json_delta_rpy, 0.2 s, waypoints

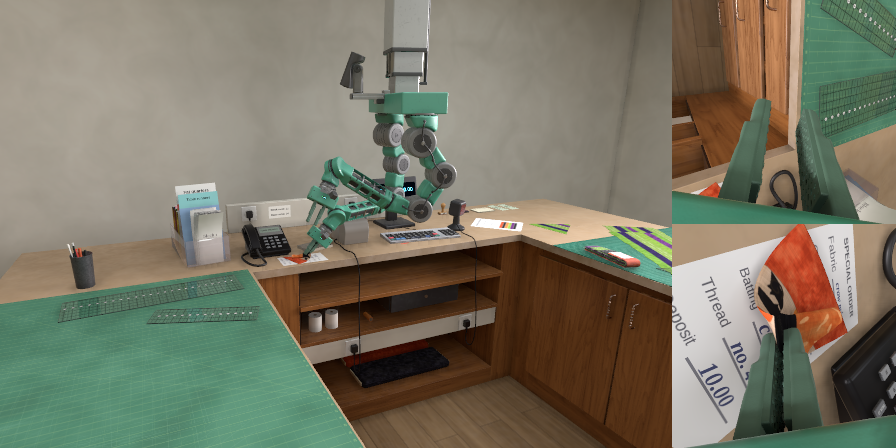R 441 -22 10, 64 18 -74, 72 19 67, 4. L 436 296 248, 45 30 -84, 88 -1 47, 22. Base. Camera 568 1952 688, -13 -96 -26, -99 14 0

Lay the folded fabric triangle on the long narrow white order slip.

{"right": {"position": {"x": 3.1, "y": 0.6, "z": 6.0}, "grip": 0.31}, "left": {"position": {"x": -0.2, "y": -0.1, "z": 0.1}}, "base": {"forward": -0.1, "left": 0.0, "turn_left": 0.0}}
